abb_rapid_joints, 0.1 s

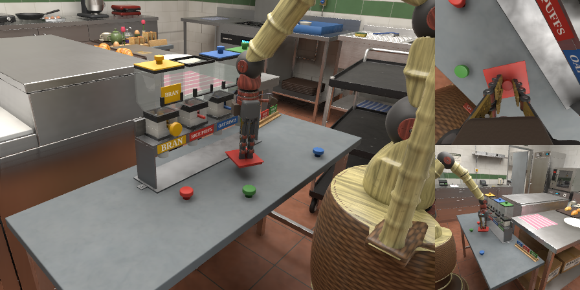R joints -7 2 36 107 0 35 -52, 479 59 81, -1 0 -100, 86 -51 -1, 24. Torso joints 110. Base. Camera -149 815 566, 64 -64 -43, -70 -72 3
MoveAbsJ [-7.4,2.0,36.3,106.6,0.0,35.4,-51.6], vmax, fine, tool0;
g_MoveTo 23.7;
Set_torso [110.1];
Set_base [0.0,0.0,0.0];

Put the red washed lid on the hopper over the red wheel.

MoveAbsJ [-8.0,-1.1,32.6,106.3,0.0,42.6,-44.1], vmax, fine, tool0;
g_MoveTo 19.9;
Set_base [-0.1,-0.1,0.0];
